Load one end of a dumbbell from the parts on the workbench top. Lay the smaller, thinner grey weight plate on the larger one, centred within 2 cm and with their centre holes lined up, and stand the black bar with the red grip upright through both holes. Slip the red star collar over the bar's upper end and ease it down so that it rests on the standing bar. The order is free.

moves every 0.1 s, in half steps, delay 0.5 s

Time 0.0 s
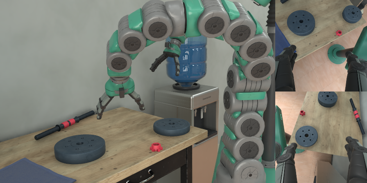C514 R533566649461582458418489556126t500425646i512574647m488574647e613498645 L483573501494585552598494520126t500575645i512426647m488426647e548498459

hold
R500510496501500497500t500506500i500494500m500494500
R499526487504502494500t500512500i500489500m500489500
R499548477506504489500i500489500m500489500
R498568468508504484500t500510499i500489499m500489499
R497586458510504478500t500507500i500489500m500489500
R496594454514506477500t500506500i500490500m500490500
R499598451512506478500t500505500i500495500m500495500
R496596454513506479500t500506500i500496500m500496500
R493592457510506483500t500499500i500497500m500497500
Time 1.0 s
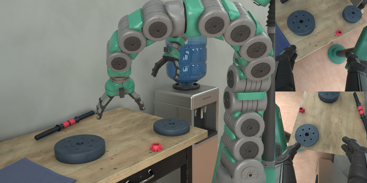C514 R532574645465585462418492557109t500436646i512563647m488563647e611498642 L483573501494585552598494520126t500575645i512426647m488426647e548498459

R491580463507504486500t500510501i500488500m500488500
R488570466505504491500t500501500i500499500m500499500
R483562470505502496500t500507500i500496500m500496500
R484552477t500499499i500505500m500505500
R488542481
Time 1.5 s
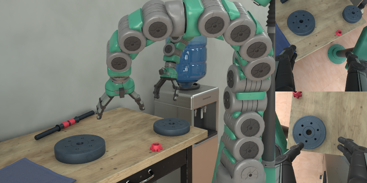C514 R532600633482595473421502561090t500445646i512552647m488552647e595499631 L483573501494585552598494520126t500575645i512426647m488426647e548498459

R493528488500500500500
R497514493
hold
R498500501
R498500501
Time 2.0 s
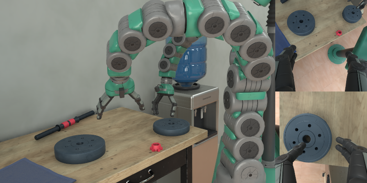C514 R528617625487596477422505563081t500450646i512548647m488548647e580505626 L483573502494585552598494520126t500575645i512426647m488426647e548498459

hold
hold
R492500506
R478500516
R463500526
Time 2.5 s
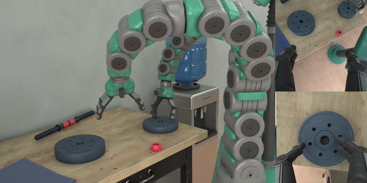C514 R527620624488596477422505562085t500448645i512550647m488550647e578507626 L483573501494585552598494520126t500575645i512426647m488426647e548498459

R454500535
R456500534
R465500525500502500500
R478502516
R489500509
hold
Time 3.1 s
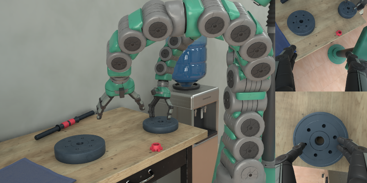C514 R523620627488596477422505562085t500448645i512550647m488550647e574508628 L483573501494585552598494520126t500575645i512426647m488426647e548498459

R498498501
hold
hold
hold
R498504501
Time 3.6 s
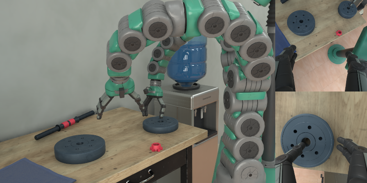C514 R515620633488596476423506563085t500448645i512550647m488550647e567510633 L483573501494585552598494520126t500575645i512426647m488426647e548498459

R498508501
R499510498
R499512498
R497512499
R499512498
R499512498
R500512500
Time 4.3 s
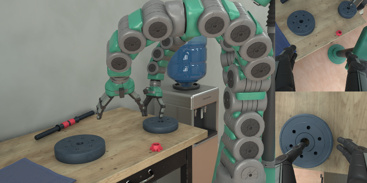C514 R514621633488596477423505563085t500448645i512550647m488550647e566510633 L483573501494585552598494520126t500575645i512426647m488426647e548498459

R500512500
R499512498
R499512498500498500500
R499512498
R497512499
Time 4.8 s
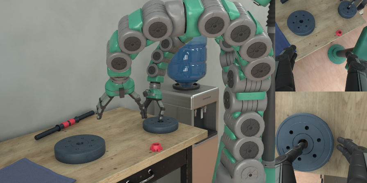C514 R514624633488596477423505563085t500448645i512550647m488550647e565512634 L483573501494585552598494520126t500575645i512426647m488426647e548498459

R498512501
R498510501
R497508499
R499506498
hold
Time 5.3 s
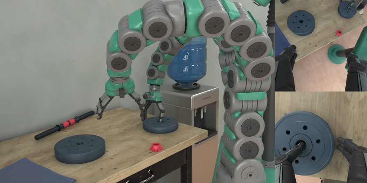C514 R514627633488596476422505562085t500448645i512550647m488550647e563514635 L483573501494585552598494520126t500575645i512426647m488426647e548498459

hold
Rt500502500
Rt500508500i500495500m500495500
Rt500512500i500489500m500489500
Rt500506500i500489500m500489500
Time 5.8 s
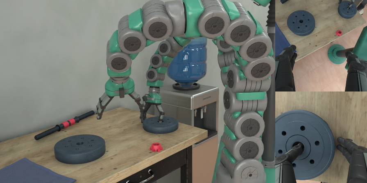C514 R513630633488596476422505562085t500448645i512550647m488550647e562515635 L483573501494585552598494520126t500575645i512426647m488426647e548498459

Rt500501500i500499500m500499500
Rt500512500i500495500m500495500
Rt500524497i500487499m500486499
Rt500530494i500480497m500480497
hold
Rt500532493i500475496m500474496
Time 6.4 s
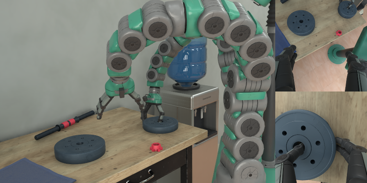C514 R513630633488596476422505562074t500452646i512543647m488544647e562515635 L483573501494585552598494520126t500575645i512426647m488426647e548498459

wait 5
R498492501499500498500
R497480499498500496500
R491468495496500495500
R484456487
R474442480496500495500
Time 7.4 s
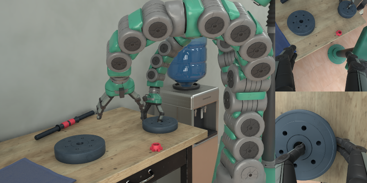C514 R513630633488596477422505562070t500456645i512543647m488544647e562515635 L483573501494585552598494520126t500575645i512426647m488426647e548498459

R467436477
R459442474496502495500
R457452466496506495500
R445462458497510497500
R438474450495516498500
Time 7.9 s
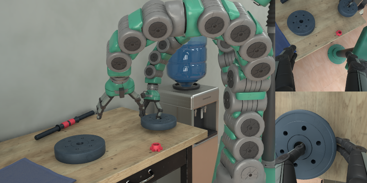C514 R511624631489596476422507562070t500456645i512543647m488544647e561513633 L483573501494585552598494520126t500575645i512426647m488426647e548498459

R433488444496520495500
R428492441497522497500
R425492440497522499500
R426494442496522500500
R428496441495522498500
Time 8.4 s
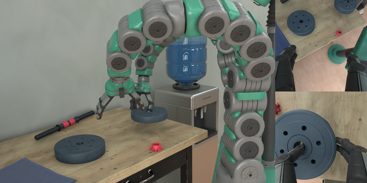C514 R498612621489596476426508566070t500456645i512543647m488544647e556508624 L483573502494585552598494520126t500575645i512426647m488426647e548498459

R425494440495524498500
R425492440497524499500
R426494442497524499500
R425492440496522500500
R426492442496522500500
